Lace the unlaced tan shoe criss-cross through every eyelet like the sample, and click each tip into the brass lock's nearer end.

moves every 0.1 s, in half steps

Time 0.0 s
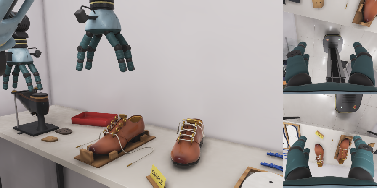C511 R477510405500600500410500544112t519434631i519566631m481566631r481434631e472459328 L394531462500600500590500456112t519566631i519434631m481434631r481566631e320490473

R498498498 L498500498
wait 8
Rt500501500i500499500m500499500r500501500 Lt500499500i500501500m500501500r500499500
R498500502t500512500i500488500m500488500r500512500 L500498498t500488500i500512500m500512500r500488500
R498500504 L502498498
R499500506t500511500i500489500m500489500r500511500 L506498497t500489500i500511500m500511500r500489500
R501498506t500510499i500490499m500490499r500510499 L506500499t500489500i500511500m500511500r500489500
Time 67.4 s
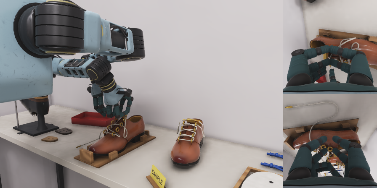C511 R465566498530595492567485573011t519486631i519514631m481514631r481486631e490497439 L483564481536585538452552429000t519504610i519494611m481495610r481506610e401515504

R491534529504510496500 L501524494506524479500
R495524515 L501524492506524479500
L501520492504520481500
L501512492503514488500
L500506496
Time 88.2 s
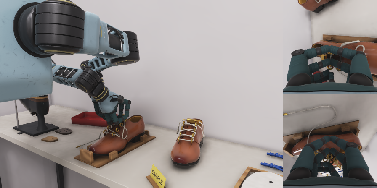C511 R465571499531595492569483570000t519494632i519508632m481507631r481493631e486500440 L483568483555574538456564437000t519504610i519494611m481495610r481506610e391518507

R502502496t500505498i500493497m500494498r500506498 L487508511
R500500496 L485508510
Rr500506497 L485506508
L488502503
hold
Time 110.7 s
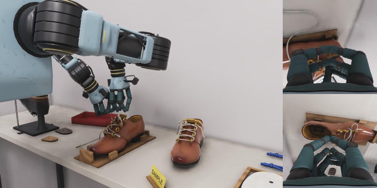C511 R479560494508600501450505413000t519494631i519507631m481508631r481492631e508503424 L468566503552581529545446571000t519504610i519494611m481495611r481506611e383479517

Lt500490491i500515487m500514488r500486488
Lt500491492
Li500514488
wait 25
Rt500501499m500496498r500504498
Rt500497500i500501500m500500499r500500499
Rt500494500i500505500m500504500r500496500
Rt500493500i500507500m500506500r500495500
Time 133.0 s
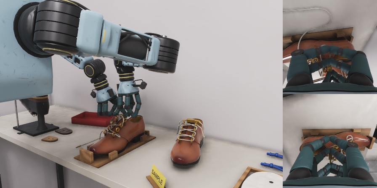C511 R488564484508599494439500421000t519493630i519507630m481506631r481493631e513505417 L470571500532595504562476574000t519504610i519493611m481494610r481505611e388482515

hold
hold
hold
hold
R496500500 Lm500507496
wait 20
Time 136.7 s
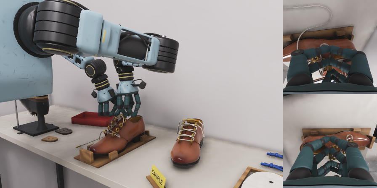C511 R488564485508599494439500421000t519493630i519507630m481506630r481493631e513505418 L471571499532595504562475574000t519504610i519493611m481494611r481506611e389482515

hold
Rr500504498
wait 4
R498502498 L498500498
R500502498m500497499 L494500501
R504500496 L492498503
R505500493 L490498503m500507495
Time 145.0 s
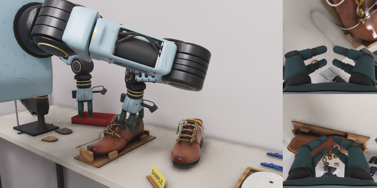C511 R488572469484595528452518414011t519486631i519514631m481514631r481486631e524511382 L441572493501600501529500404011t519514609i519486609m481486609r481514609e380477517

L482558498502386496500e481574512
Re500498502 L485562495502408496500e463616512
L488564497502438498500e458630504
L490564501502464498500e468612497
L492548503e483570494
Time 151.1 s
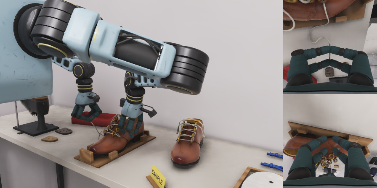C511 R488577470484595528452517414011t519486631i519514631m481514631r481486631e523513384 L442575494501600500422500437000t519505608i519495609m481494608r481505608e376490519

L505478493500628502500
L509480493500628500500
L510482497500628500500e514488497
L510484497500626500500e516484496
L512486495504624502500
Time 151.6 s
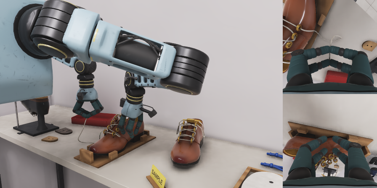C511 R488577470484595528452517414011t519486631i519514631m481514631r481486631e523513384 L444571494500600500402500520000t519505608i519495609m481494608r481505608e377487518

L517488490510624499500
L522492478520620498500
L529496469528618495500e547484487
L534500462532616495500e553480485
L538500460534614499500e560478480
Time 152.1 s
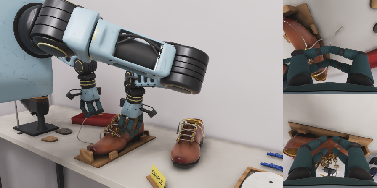C511 R488577470484595528452517414011t519486631i519514631m481514631r481486631e523512384 L449569490506599512449493586000t519505608i519495609m481494608r481505608e384484517

L537504464537608508500e575480470
L535506468540600520500
L535510472543594530500
L536512474544588536500t500493495
L534516476539574532500
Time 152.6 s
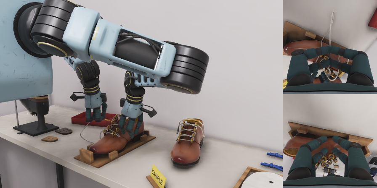C511 R488577470484595528452517414011t519486631i519514631m481514631r481486631e523512384 L457571484508594533519466592000t519505608i519495609m481494608r481505608e402481508

L530518481531556525500
R496498500 L523520488520534514500
L515520492509518507500
L508514497
hold
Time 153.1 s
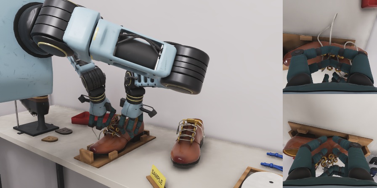C511 R488577470484595528452517414011t519486631i519514631m481514631r481486631e523512384 L462575482507590544546458579000t519505608i519495609m481494608r481505608e412483501

hold
hold
hold
hold
hold
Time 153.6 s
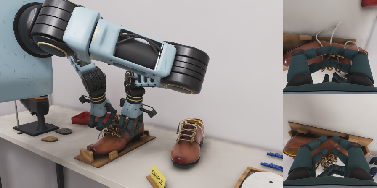C511 R488577470484595528452518414011t519486631i519514631m481514631r481486631e523512384 L462575482507590544546458578000t519505608i519495609m481494608r481505608e412483501

hold
hold
hold
hold
hold
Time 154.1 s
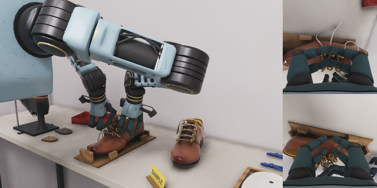C511 R488577470484595528452518414011t519486631i519514631m481514631r481486631e523512384 L462575482507590544546458578000t519505608i519495609m481494608r481505608e412483501

hold
hold
hold
R496502498t500505500i500495500m500495500r500505500 L504498500500494496500
R494502501 L508496501499490494500
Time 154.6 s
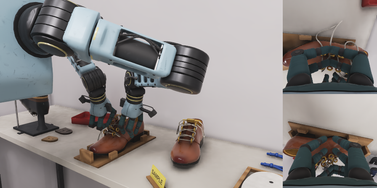C511 R488577470484595528452518414010t519487631i519513631m481514631r481486631e523512384 L463575482507590544545458579000t519505608i519495609m481494608r481505608e412483501

R492504501t500505500i500495500m500495500r500505500 L510498501499490494500
R490504501t500505500i500495500m500495500r500505500 L512502499
R490504499t500505500i500495500m500495500r500505500 L512504495500494498500
R490504499m500495500r500505500 L513506491
Rt500507496i500489495m500489495r500510495 L513508489500494500500
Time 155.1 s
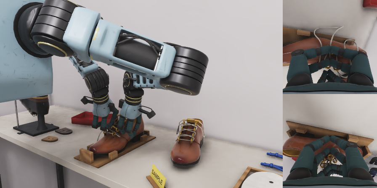C511 R486578470484595528452518414000t519494632i519507632m481507632r481493631e523513384 L465575482507590544540457581000t519505608i519495609m481494608r481505608e413485500

Rt500511495i500484492m500484492r500515492 L513508489500492500500
Rt500504498i500493497m500494497r500506497 L513508489500490500500
Rt500504499r500505498 L511506489498492498500
Rt500503499i500495498m500495498 L507502491500494498500
Rm500495498r500505498
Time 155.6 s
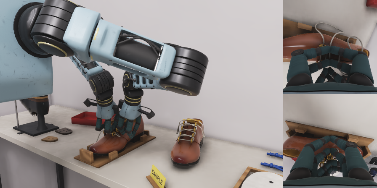C511 R486578470484595528452517414000t519494631i519506631m481506631r481494631e523513384 L468577479504590544535458583000t519505608i519495609m481494608r481505608e416487497

hold
Rr500504498 L498500498
hold
hold
Rt500503499m500496498
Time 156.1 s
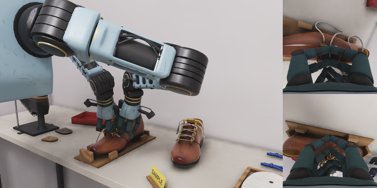C511 R486578470484595528452517414000t519494631i519507631m481506631r481493631e523513384 L468577479504590544534457584000t519505608i519495609m481494608r481505608e416488497

Ri500495498
Rt500502498
hold
Ri500496497 Lt500496496i500508493m500507494r500493494
Lt500502499i500500497m500500498r500501498
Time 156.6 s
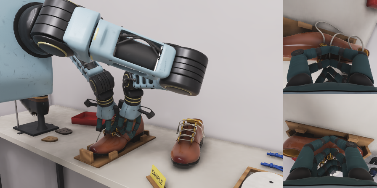C511 R486578470484595528452517414000t519494631i519506631m481506631r481494631e523513384 L468577479504590544535457583000t519505608i519495609m481494608r481505608e416488497

Ri500496498r500504498 Lt500508501i500493500m500493501r500508501
Lt500508501i500491501m500492501r500509501
hold
Ri500496498 Li500496501
hold
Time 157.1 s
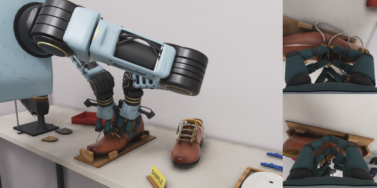C511 R486578470484595528452517414000t519494630i519507631m481506631r481493631e523513384 L468577479504590544535457583011t519514609i519486609m481487609r481514609e416488497

hold
Rt500502499
Rr500503498 L496498500
Rm500497498 L496494498
L494488497
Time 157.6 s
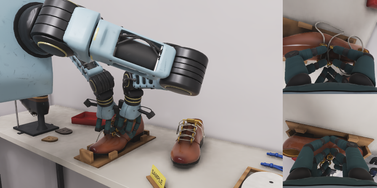C511 R486578470484595528452517414000t519494630i519507630m481506631r481493630e523513384 L468577479504590544535457583011t519514609i519486609m481486609r481514609e416487497

Rm500497498 L489484493512508495500e507480491
L483482492525518487500
L479482490538528482500
L477484488542530480500e516496480
L481486490534524482500e511508487
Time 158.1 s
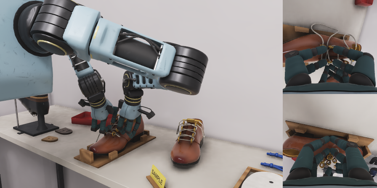C511 R486578470484595528452517414000t519494630i519507630m481506630r481493630e523513384 L466574478517580557540441570011t519514609i519486609m481486609r481514609e419483494

hold
Ri500497499
L496498500504502498500
hold
hold
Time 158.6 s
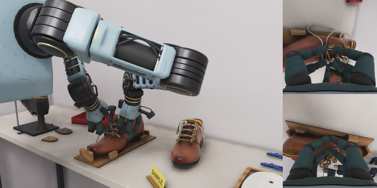C511 R486578470484595528452518414000t519494630i519507631m481506630r481493630e523513384 L465573477525574563541433562011t519514609i519486609m481486609r481514609e419485493

L498498498
Rt500499500i500499499m500499499r500501499
R498500500t500494500i500505500m500505500r500496500
Rt500490501i500509501m500509501r500491501
Ri500509501m500509501r500491501
R498498498r500494501
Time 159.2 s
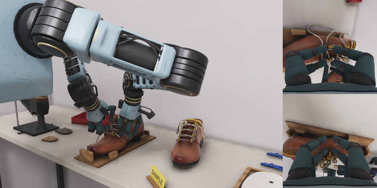C511 R486578470484595528452517414014t519485631i519514631m481514631r481486631e523513384 L465572477525574563541433562011t519514609i519486609m481486609r481514609e419485493

Rt500499500i500502500m500503500
R496500500504500502500
R494500501508502503500t500501500m500499500
R492502501519506504500r500501500
R492504501525510506500t500501500i500499500
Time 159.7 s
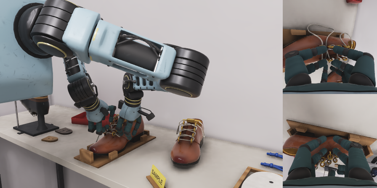C511 R486579470483593534450522416015t519485631i519516631m481515631r481485631e523514382 L465572477525574563541433562011t519514609i519486609m481486609r481514609e419485493

R488504499529512505500
R486504501529510505500t500501500m500499500
R484502502522508504500i500499500
R486502503
hold
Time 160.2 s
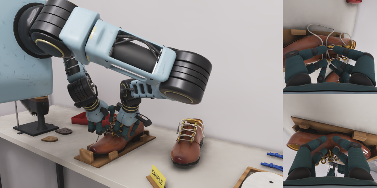C511 R484579471483586549444532424012t519486631i519514631m481514631r481486631e522515376 L465572477525574563541433562011t519514609i519486609m481486609r481514609e419485493

R494500501
R496498500502500500500 L498500500
hold
hold
hold
Rt500505500i500495500m500495500r500505500
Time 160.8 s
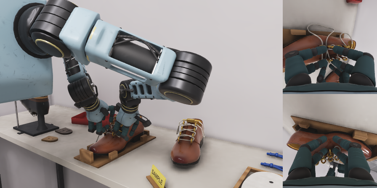C511 R483579471483585550444533424012t519486631i519514631m481514631r481486631e522516375 L465573477525574563541433562011t519514609i519486609m481486609r481514609e419485493

hold
Rt500505500i500494500m500495500
Rt500505500i500494500m500495500r500505500
Rt500505500i500494500m500495500r500505500
Rt500505500i500494500m500497500r500505500
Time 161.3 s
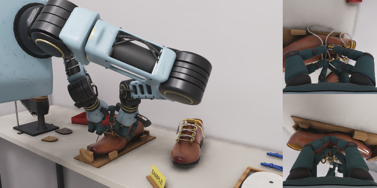C511 R483579471483585550444533424000t519493632i519507632m481509632r481491632e522516375 L465573477525574563541433562011t519514609i519486609m481486609r481514609e419485493

Rt500506500i500494500m500500499r500500499
Rt500506499i500493499m500500499r500499499
Rt500505497i500492496m500492497r500507497
Rt500505497i500491495m500490497r500509497
Rt500505497
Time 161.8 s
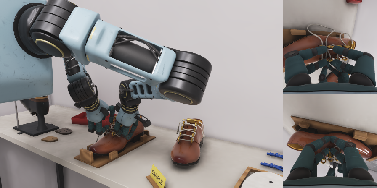C511 R483579471483585550444533424000t519494632i519506632m481508632r481492631e522516375 L465573477525574563541433562011t519514609i519486609m481486609r481514609e419485493

Rr500508498
Rm500492497
hold
Rt500505498
Ri500492497
Rt500504498i500493497
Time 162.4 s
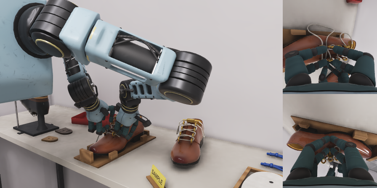C511 R483579471483585550444533424000t519494631i519506632m481508632r481492632e522516375 L465573477525574563541433562011t519514609i519486609m481486609r481514609e419485493

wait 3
Rt500503498
Ri500494497
hold
R498500498
R502500496 L496494496
R509500491 L491486495
R523496486496500498500t500503498i500495497 L487480487495492492500
R538490478489500493500 L482478482490478483500
